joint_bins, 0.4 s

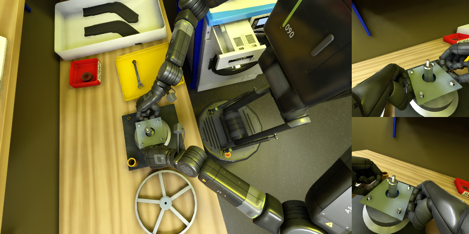R joints 45 28 -73 94 13 -48 85, 512 -9 59, 13 43 -90, 99 0 14, 0, tips 18 37 106, 19 56 107, 6 43 74, -9 40 66, -21 39 60. L joints 35 39 -59 98 23 -41 69, 515 106 60, 13 -44 -89, -99 -2 -14, 0, tips 17 -42 105, 19 -54 106, 7 -44 69, -10 -40 61, -21 -39 55. Torso joints 372. Base. Camera 412 222 710, -2 -31 -95, -97 23 -6

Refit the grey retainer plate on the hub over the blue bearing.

127 127 128 126 127 129 128 0 127 136 123 130 120 124 128 128 126 128 128 126 128 128 126 127 127 128 127 127 129 128 1 128 130 129 128 125 130 128 128 126 128 127 126 128 127 127 128 128 128 128
